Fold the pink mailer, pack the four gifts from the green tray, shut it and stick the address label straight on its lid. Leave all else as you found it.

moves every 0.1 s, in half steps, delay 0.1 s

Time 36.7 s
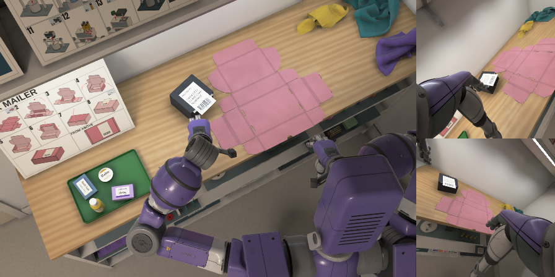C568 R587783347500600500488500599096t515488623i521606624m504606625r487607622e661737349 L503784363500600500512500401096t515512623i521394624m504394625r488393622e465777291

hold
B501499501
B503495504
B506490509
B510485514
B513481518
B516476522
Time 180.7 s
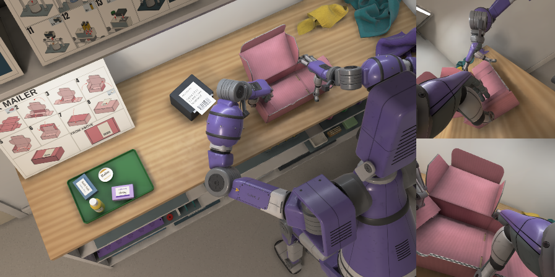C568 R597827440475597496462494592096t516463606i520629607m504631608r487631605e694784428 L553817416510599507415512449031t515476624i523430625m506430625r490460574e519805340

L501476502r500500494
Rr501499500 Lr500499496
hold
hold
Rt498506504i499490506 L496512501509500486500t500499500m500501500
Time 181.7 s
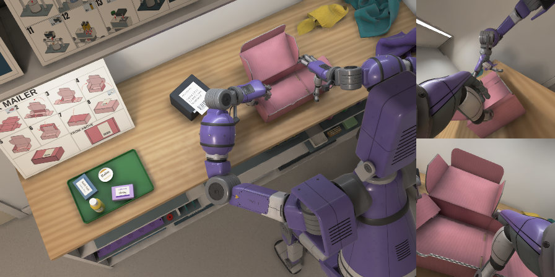C568 R597827440475597496462494592096t515464606i521629607m504631608r488631604e694784428 L553819417536591521421541454020t515470623i523435624m506435624r490460565e520814332

Ri499491506 L503526501501500497500t500504501m500497501r500500501
Rt499506504 L505526502t499507502i501496501r500500502
L503522503496500506500
Rr500499501 L501516502497500508500t500501500
L501510502498500505500
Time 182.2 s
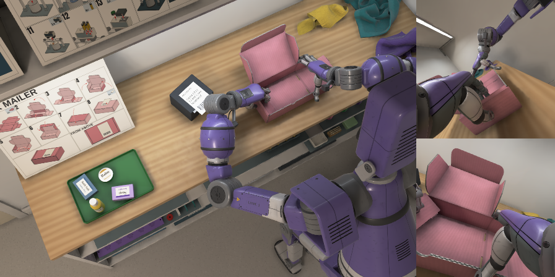C568 R597827440475597496463494593096t515464606i521630607m504631608r488631604e694784428 L553824417534592521421540454028t515475625i524432626m506432625r490460566e521816331

Lt500499499m500501500
Ri499490505 Lt500499500i500501499
Rr499499500 L498502501
L498504501t500498500m500501500
L496510500t500496500i499500500m500500501
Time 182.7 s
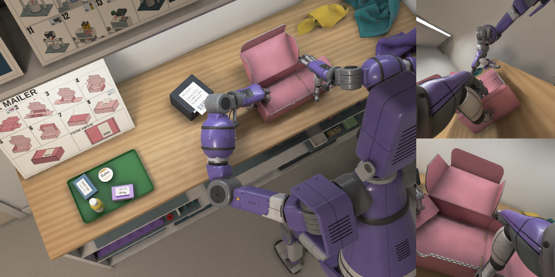C568 R597827440475597496462494593096t515464606i521630607m504631608r487631604e694784428 L553825417534592520421539454027t515474624i524432625m506432625r490460566e521816331

Ri500491506 L496516500t500496500m500499500
Rt500506504r500500501 L496518500499500503500t500496500i500499500m500500499
L497516499497500503500t501487496i499507498m500509497r500500499
L497516499496500506500t503473489i498516496m499517494r500500497
Rr500499501 L497518499493500509500t505464481i498521493m499521491r500500497
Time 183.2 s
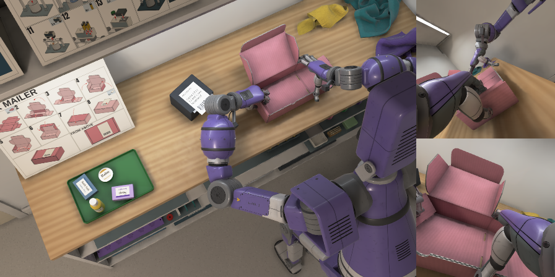C568 R597827440475597496462494593096t515463606i521630607m504631608r487631604e694784428 L552827417531593520420537453015t515466623i523435624m506436624r490459565e521817331

L500518500490500513500r500500497
L503518503487500516500t504471485i499510497m500511496r500500497
Rt499506504 L503522503483498517500t503475489i499508498m499509497r500499498
Rr500498501 L503524503483498517500t502480491i499506498m499507498r500499498
L503526501486500512500t502485494i499504499m499505498r500499498
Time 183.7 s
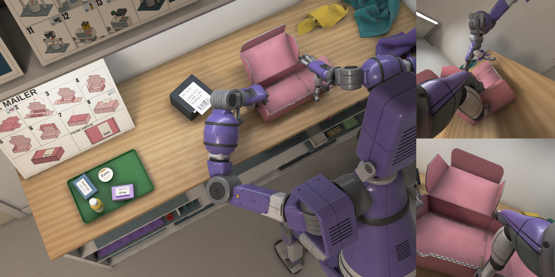C568 R597827440475597496462494593096t515464606i521630607m504631608r487631604e694784428 L552828417516598513415520451004t516460622i523441623m506441623r489456560e520813334

L503528501490500506500t501492497i499501500m500503499r500499498
Ri499490506 Lt500496499i500499501m500501500r500500499
Lt499499500i500498501m500499501r500501499
Lt499501500i501497500m500498501
Lt499502501i501497501m500498501r500502500
